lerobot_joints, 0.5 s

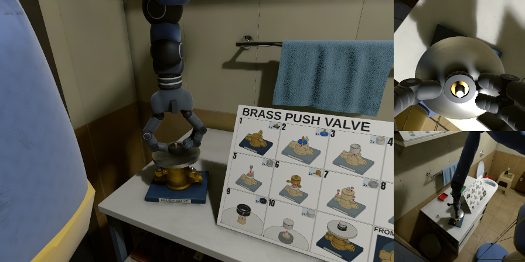R joints 109 3 -141 110 -38 3 -115, 626 22 934, -1 0 -100, 58 -82 0, 45, tips 0 -35 158, 15 33 161, -15 33 160. Torso joints 874. Camera 69 -281 1276, 84 36 -42, 37 -93 -4
{"j1.pos": 108.5, "j2.pos": 2.8, "j3.pos": -141.1, "j4.pos": 110.5, "j5.pos": -37.7, "j6.pos": 2.7, "j7.pos": -115.2, "grip.pos": 30, "thumb_x.pos": 0.0, "thumb_y.pos": -34.8, "thumb_z.pos": 158.1, "index_x.pos": 15.2, "index_y.pos": 33.2, "index_z.pos": 160.7, "middle_x.pos": -15.2, "middle_y.pos": 32.8, "middle_z.pos": 160.2, "t1.pos": 874.2}

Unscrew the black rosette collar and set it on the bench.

{"j1.pos": 103.9, "j2.pos": 7.8, "j3.pos": -133.7, "j4.pos": 109.8, "j5.pos": -46.6, "j6.pos": 0.3, "j7.pos": -61.0, "grip.pos": 30, "thumb_x.pos": 0.0, "thumb_y.pos": -34.9, "thumb_z.pos": 158.1, "index_x.pos": 15.2, "index_y.pos": 33.3, "index_z.pos": 160.6, "middle_x.pos": -15.2, "middle_y.pos": 32.9, "middle_z.pos": 159.7, "t1.pos": 872.7}
